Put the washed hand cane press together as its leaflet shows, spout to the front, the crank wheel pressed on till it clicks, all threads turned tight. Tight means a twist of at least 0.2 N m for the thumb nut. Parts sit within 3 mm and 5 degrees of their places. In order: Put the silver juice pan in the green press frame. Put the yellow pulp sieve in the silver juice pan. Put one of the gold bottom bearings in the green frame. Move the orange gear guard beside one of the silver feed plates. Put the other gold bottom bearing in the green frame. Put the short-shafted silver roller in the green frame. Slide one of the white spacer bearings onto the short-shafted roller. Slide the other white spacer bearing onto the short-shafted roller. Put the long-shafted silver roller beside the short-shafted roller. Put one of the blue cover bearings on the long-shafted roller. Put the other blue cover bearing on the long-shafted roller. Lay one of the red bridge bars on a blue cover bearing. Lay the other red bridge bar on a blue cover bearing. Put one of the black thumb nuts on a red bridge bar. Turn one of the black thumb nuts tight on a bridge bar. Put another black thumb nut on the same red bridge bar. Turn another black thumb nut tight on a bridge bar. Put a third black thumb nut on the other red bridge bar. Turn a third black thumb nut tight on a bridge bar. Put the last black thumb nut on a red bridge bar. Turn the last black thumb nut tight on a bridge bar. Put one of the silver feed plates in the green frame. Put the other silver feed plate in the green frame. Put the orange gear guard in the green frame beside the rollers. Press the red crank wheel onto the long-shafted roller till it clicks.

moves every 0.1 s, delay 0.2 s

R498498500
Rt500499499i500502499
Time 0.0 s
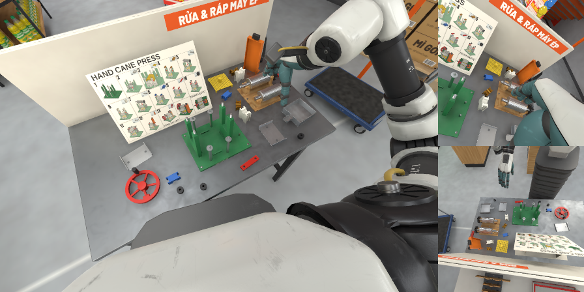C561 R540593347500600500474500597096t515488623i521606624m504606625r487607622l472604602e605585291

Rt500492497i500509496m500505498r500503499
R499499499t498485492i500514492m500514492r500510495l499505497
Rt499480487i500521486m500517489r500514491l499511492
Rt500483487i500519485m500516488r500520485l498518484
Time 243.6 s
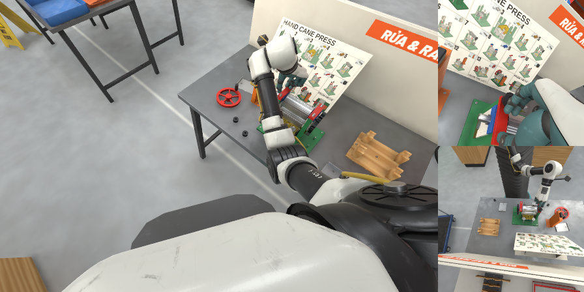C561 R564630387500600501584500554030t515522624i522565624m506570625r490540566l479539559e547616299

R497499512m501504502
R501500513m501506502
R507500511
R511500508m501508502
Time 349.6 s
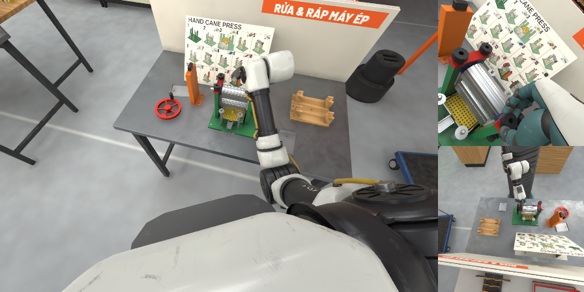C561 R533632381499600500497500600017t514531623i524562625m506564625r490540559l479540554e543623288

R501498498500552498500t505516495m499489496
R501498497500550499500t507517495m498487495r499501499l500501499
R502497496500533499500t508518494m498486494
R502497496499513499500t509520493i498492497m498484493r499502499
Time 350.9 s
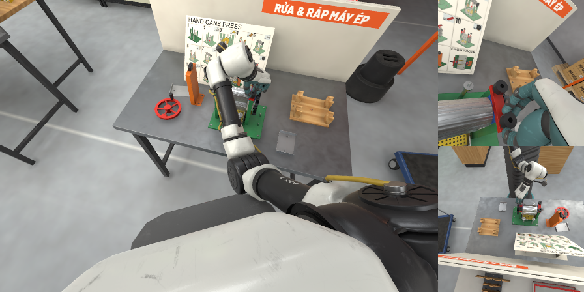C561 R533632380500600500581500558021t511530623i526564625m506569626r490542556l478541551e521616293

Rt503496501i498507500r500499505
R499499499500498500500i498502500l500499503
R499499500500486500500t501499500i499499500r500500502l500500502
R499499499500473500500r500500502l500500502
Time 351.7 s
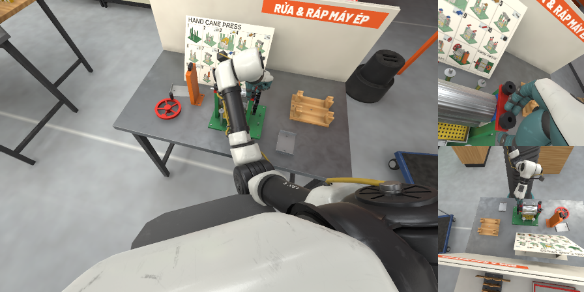C561 R533632380500600499552500585033t514523624i523571625m506571626r490540563l478539558e525620289

Rt500503500i500496500m500496500
Rt500503500i500501500m500496500
Rt500503500i500502500m500501500
Rt500504500
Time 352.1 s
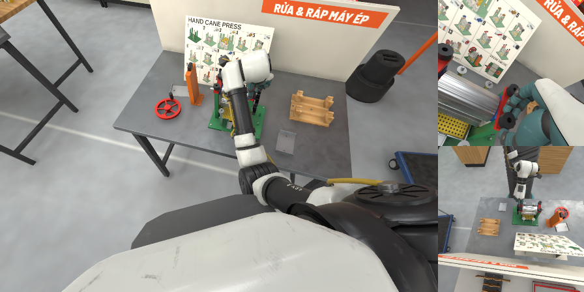C561 R533632381500600499540500592022t515528624i524565626m506565625r490540566l478539559e528621288

Rt501513496i499492498m500492497r500500499l501500499
Rt503528489i498483495m499483494r500500497l501500497
Rt504532485i497480493m499480491
R499498499500501500500t503526489i498485495m499484493r500500497
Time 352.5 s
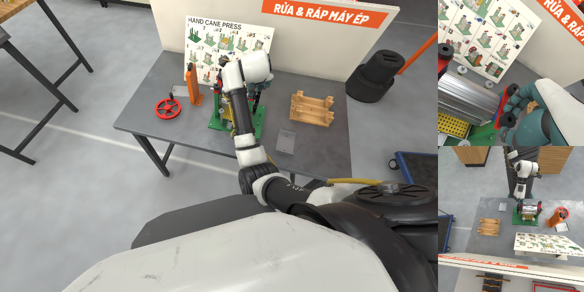C561 R533632381500600499540500592019t515531624i524566625m506566625r490540566l479539559e528621288

R499498498500513500500t502525490m500485494r500500497l501501498
R499498498501528500500t502523491i499487496m500486494l501501498
R499498499500534499500t503525491i498486496m500484494r500500497l501501498
R500498498500534499500t505525490m499483493r500500497l500500498
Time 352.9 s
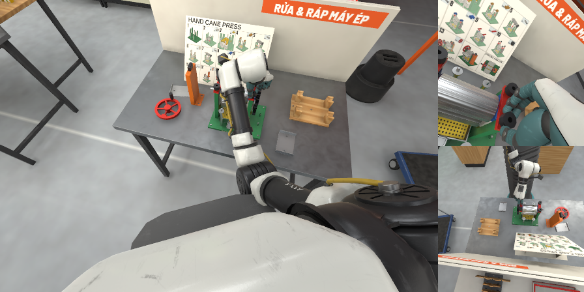C561 R533632381500600500552500585017t514532623i524563625m506565625r490540562l479540556e526621288

R500498497500523500500t509525490i497489496l500500498
R500498497500510500500t511521492i497492497m500486494r500501497l500500498
Rt512517494i497493497m501488495l500501498
Rt513515496i497494498
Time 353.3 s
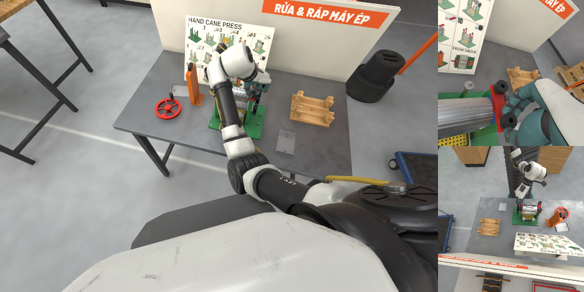C561 R533632381500600500581500559015t508533623i525561625m505565625r490540559l479540553e521616292

Rt510512497i498495498m500491497
Rt503505499i499498499m499496499
R501498497t498500500i500501500m499500500r500500501l500499501
Rt498497500i500503500m500502500
Rt498495500i500504500m500504500
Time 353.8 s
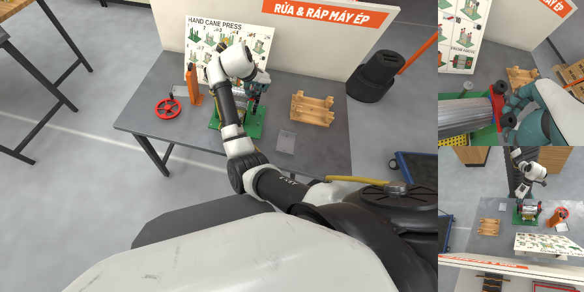C561 R533632381500600500581500558017t510532623i525562625m506567626r490541557l479541552e521616293

Rt502491500i499508500m500507499r500500502l500500502
Rt504493500i499507500m500505499l500500503
Rt505495501i498506500m500501500r500499506l500499503
Rt504498501i499501500l500500502
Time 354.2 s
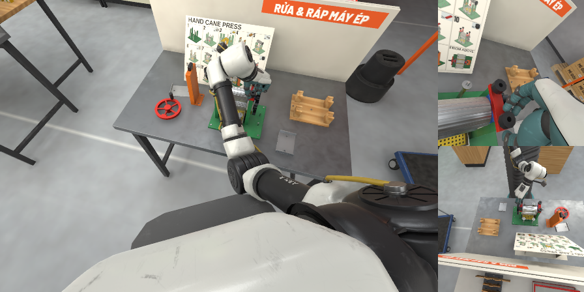C561 R533632380500600500582500558030t510526623i525569625m506572625r490541559l478540553e521616293

Rm500498500l500500502
Rr500500502l501500502
Rr500500502
Rl500500502
R499497499l500500502
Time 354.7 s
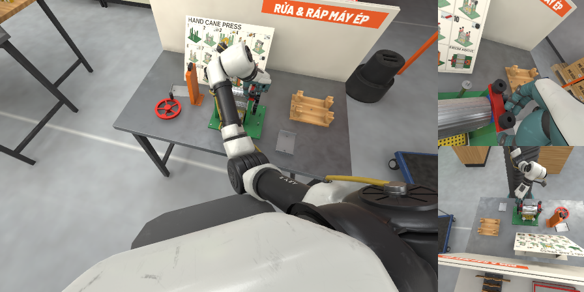C561 R533632381500600500582500558034t514522624i524572625m506571625r490540565l479539557e521616293

R499487499
R500476498
R505475497501499498500
R512481494502497496500t501505500i500496500m500495500
R525494487504495493500
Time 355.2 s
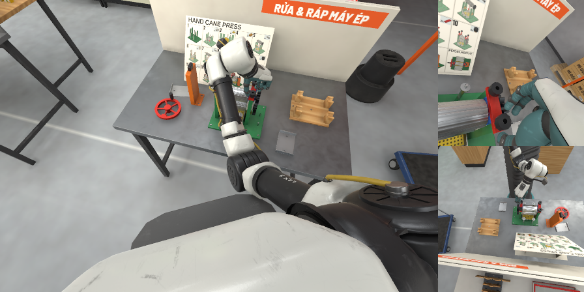C561 R533627380500600500582500558034t514522624i524572625m506571625r490540566l478539559e520615295

R536507479505493490500t500505500i500496500m500495500
R540516472506490489500t500504500i500496500m500495500
R539522467506487488500t500504500i500496500
R535527463506485488500t500500499i500501500m501500500
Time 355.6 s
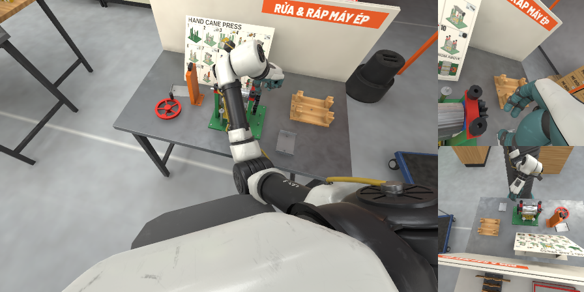C561 R544625376510599505577489563026t515527624i524568625m506567625r490540566l478539559e526620289

R529530462505484488500t501507498i499497499m500497498r500500499l500500499
R523534460504483489500t500501500i500498500m500499500r499500500l500499500
R517537460503483491500t500507499i500496500m500496499r500500499
R510542463501483493500t501515495i499493498m500493497r500501498l501500498
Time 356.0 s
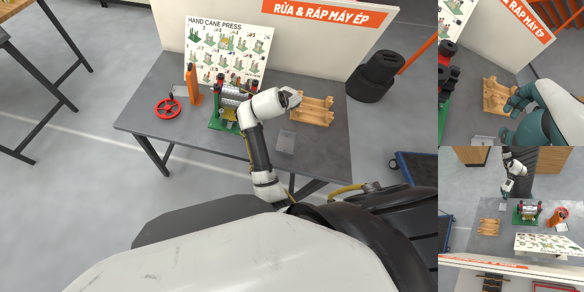C561 R560637361525595518557471577020t515530624i524566625m506564625r490540566l478539559e543632262

R505544467501485495500t499498501i500500501m500501501r500500501l501500500
R502541477500489497500i500502501r500500501
R500534488500494499500t499489503l500500502
R499521496500497500500
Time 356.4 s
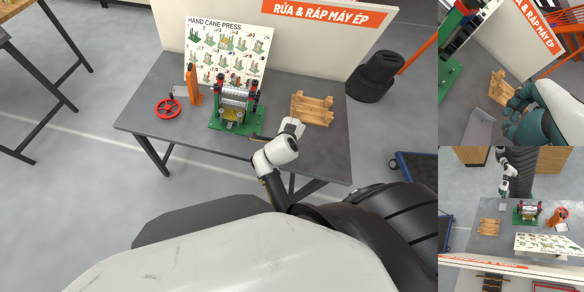C561 R566655346530591528533463587003t516541621i523560624m506558623r490540564l479539558e558630234

Rm500501500
hold
hold
R499499500
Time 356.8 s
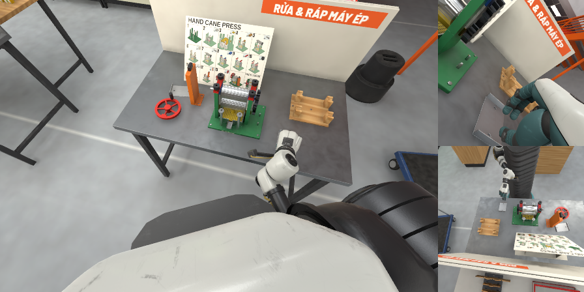C561 R566665343529591529527463589018t515530624i523563626m506563626r490540566l479539560e561628228

hold
R499499501
R499500502
hold
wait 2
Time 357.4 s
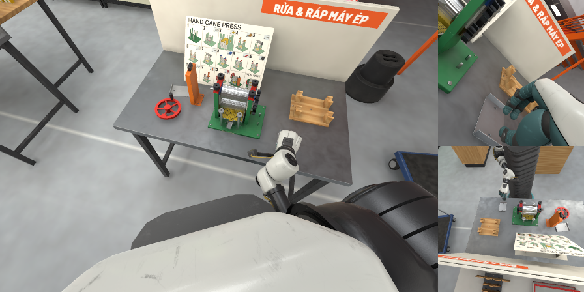C561 R566665343529591529527463589018t515530624i523563626m506563626r490540566l479539560e561628229

R500508501
R500519502500500499500
R500525502
R500525501501500500500
R499523500
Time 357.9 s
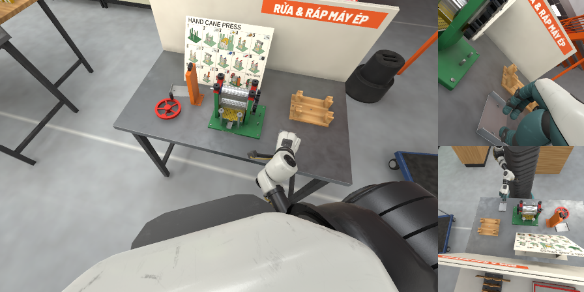C561 R567669343529591529527463589018t515530624i523563626m506563626r490540566l479539560e561628229

R499518500
R499510500
hold
hold
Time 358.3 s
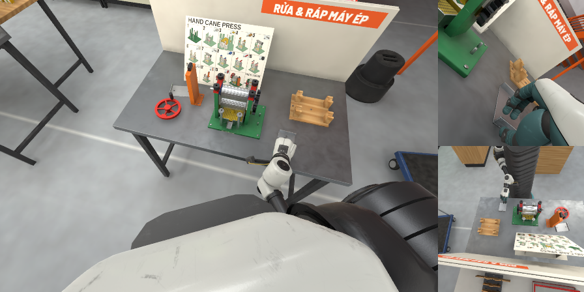C561 R567679344530591530527462588018t515530624i523563626m506563626r490540566l479539560e561629231

Rt501498501
Rt501502501i500494500m500495500
hold
Rt501503501i500494500m500494500
Rt501503501i500494500m500494500
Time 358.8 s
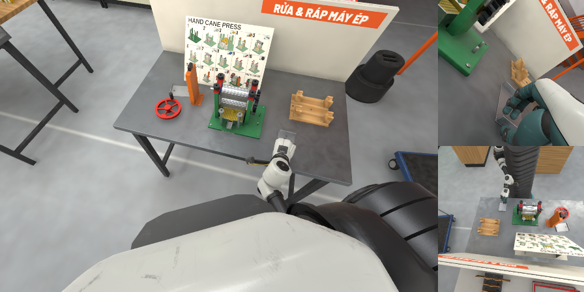C561 R567680344529591530527462588015t514533624i523563626m506563626r490540566l479539560e561629231

Rt500503501i500494500m500494500
Rt500504500i500494499m500494499
Rt501507497i499495498m500496498
Rt503524489i497488494m499489493r500501498l500500498
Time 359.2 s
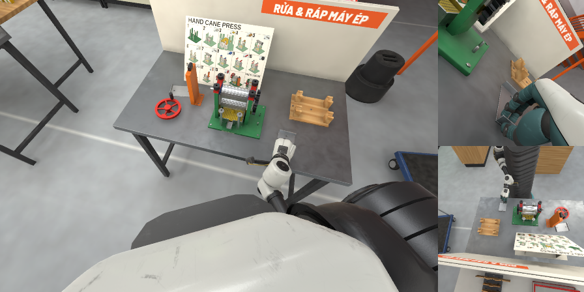C561 R567680344529591530527462588002t515537625i524555626m506555626r490540566l479539560e561629231

R500498500t506538477i495481490m498482488r500500497l501500497
R499489501t505533482i496484492m498484490
R499479501t505529485i496485493m498485491r500500497l501501497
R498473500t505532483i495483492m498482490r500500497
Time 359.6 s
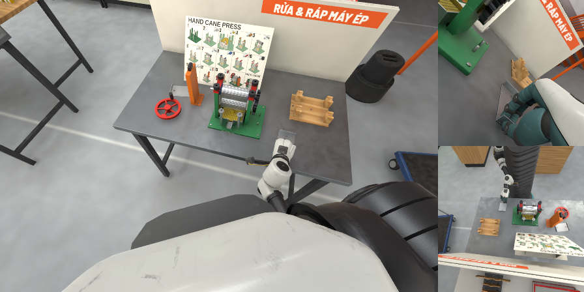C561 R567680343529591530527462589000t515540623i523552625m506554625r490541564l479539558e561629231

R499472500t504528486i496485493m496483490l500500498
R499481500t506531483i499482491m495481488r500500497l500500498
Rt508535480i496480490m498478486l500500498
Rt509538476i495478488m498476484r500501497l500501498
